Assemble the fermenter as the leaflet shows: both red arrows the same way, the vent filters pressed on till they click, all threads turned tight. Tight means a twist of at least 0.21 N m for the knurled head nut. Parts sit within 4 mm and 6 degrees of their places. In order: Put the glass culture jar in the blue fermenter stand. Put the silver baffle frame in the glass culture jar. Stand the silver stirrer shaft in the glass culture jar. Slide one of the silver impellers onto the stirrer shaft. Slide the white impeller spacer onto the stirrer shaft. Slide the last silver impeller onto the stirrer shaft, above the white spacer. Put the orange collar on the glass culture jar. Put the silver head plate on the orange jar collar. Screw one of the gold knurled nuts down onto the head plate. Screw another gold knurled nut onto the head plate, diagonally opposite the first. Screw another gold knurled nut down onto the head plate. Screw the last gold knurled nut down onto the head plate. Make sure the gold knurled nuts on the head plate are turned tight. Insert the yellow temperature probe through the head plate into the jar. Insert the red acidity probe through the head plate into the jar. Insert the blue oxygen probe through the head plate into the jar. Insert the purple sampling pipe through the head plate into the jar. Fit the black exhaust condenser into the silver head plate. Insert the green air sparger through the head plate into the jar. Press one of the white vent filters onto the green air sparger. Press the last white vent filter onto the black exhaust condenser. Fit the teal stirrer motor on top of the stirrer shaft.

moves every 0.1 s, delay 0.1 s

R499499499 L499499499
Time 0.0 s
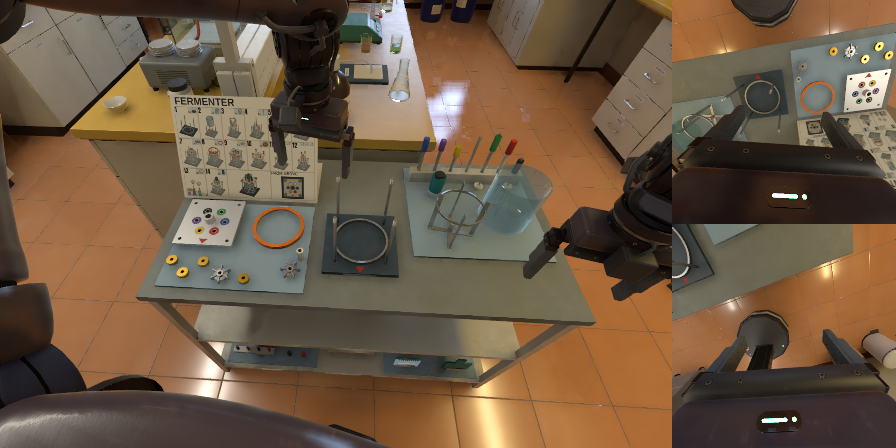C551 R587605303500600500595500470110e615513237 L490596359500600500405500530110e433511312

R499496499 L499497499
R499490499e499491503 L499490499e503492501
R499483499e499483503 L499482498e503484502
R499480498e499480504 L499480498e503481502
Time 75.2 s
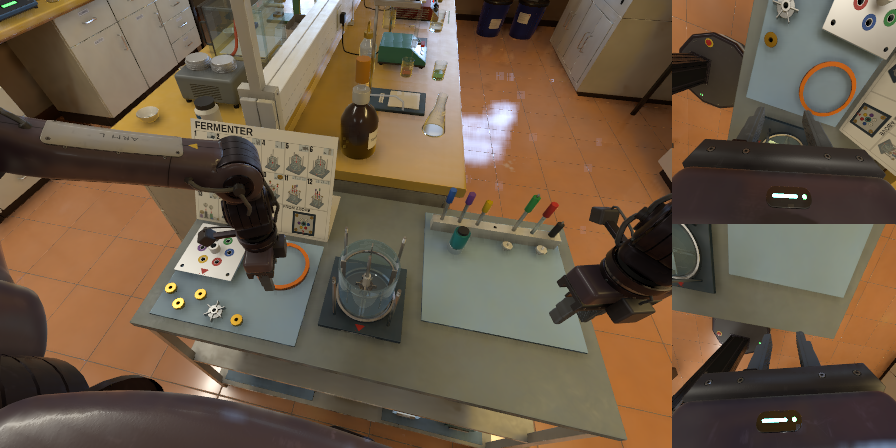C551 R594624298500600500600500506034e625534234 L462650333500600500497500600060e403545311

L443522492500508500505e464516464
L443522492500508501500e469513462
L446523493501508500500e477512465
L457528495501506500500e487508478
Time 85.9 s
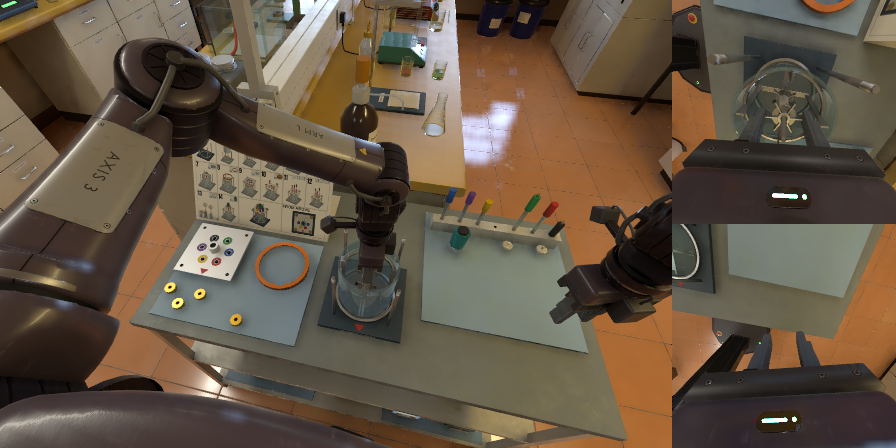C551 R594623298500600500600500506034e624534234 L518653339500600500514500599051e456544325

L499511499500500500510
L499505499500500500509
L499501499
hold
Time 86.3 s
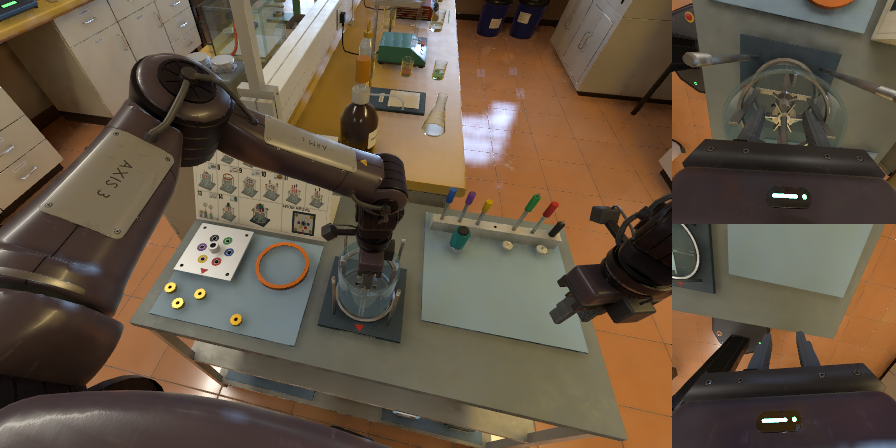C551 R594623298500600500600500506034e624534234 L518658339500600500514500599054e457547325

hold
hold
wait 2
L499489499
L499478499
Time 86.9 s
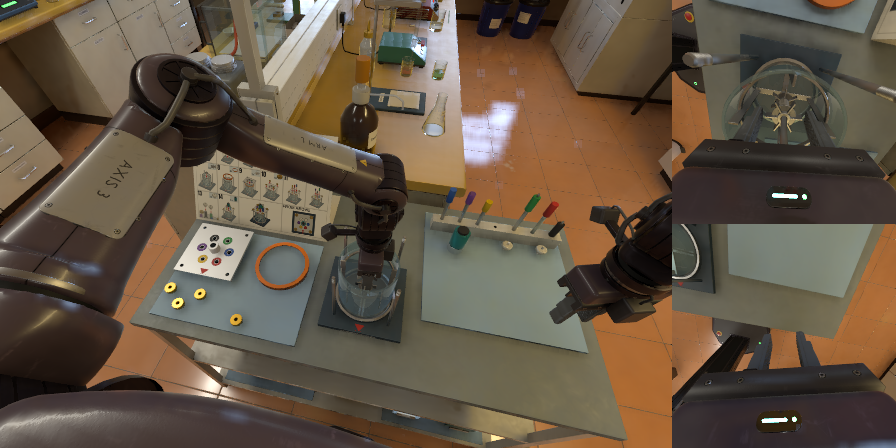C551 R594623298500600500600500506034e624534234 L518658339500600500514500599060e457547325

L498471499e498480498
L498467499e495480498
L498460499e493479497
L493460500500500500495e490477496
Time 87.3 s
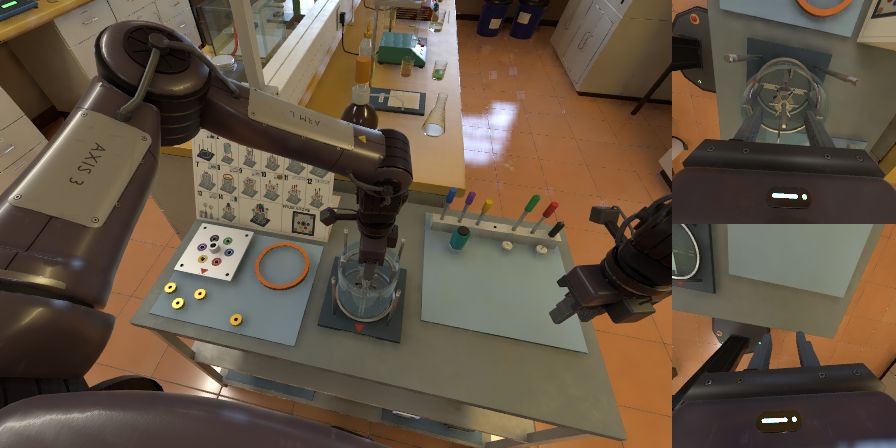C551 R594624298500600500600500506034e624534234 L518645339500600500514500599060e454540324

L475480502500498500500
L455504504500495500489
L444522505500494500500
L443530505500495500488
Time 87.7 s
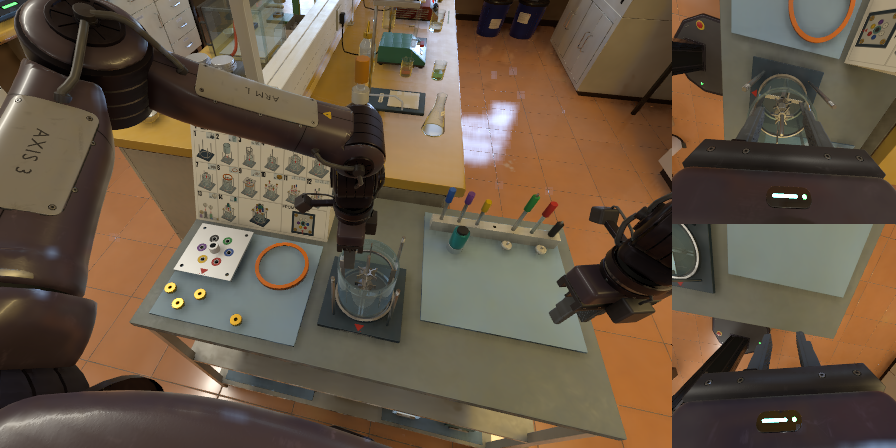C551 R594624298500600500600500506034e624534234 L505639341500600501509499600049e443534324

L445533505499495500500
L447532505500494500495e462524494
L446532504500494500500e458529490
L448533504500495500500e460532487
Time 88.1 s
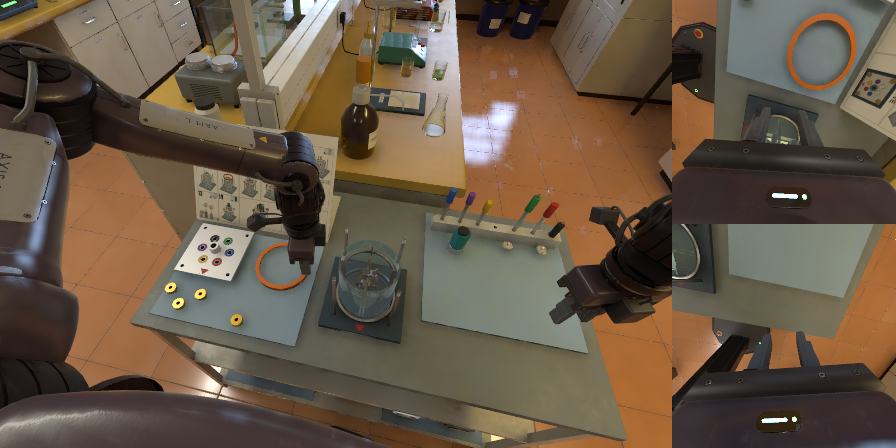C551 R594624298500600500600500506034e625534234 L481654343500600500501500600039e424543322

L458536503501496500500e475529490
L471536502501497500500e490522495
L486529501e501517500
L496521500500500500497e504515501
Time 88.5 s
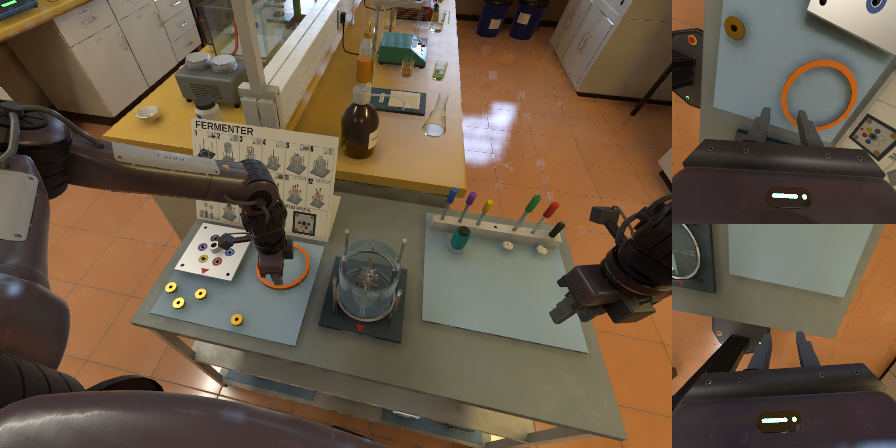C551 R595623298500600500600500506034e625534234 L465670345500600500495500600039e413554317

L500510499
L500502499
hold
hold
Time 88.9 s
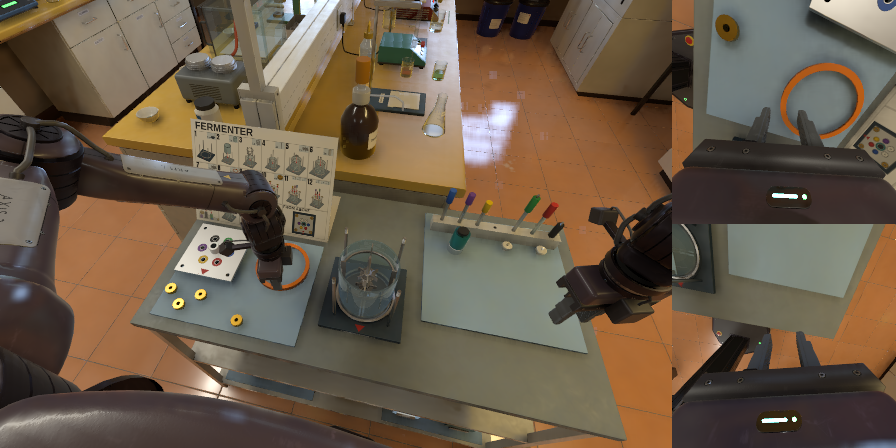C551 R594624298500600500600500506034e625534234 L464674345500600500496500600037e412559317

hold
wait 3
L501499499
hold
hold
